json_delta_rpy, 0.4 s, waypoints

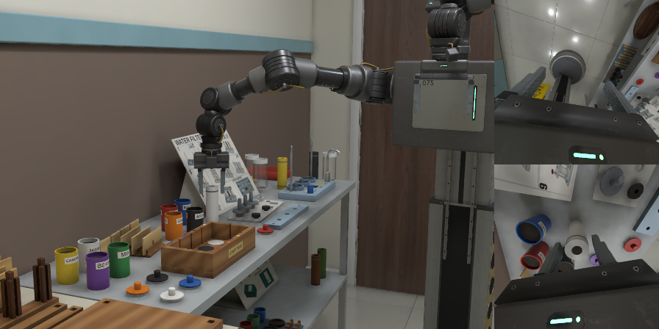R 481 -633 118, 0 0 -100, -63 78 0, 56. L 452 81 407, 0 0 -100, 26 -97 0, 110. Base. Camera 1966 547 528, -81 -57 -17, -57 82 0

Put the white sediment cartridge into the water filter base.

{"right": {"position": {"x": 0.1, "y": 0.4, "z": -1.3}, "rotation": {"roll": 0.0, "pitch": -0.1, "yaw": 0.5}, "grip": 0.15}, "left": {"position": {"x": -0.3, "y": 0.3, "z": 0.1}}}
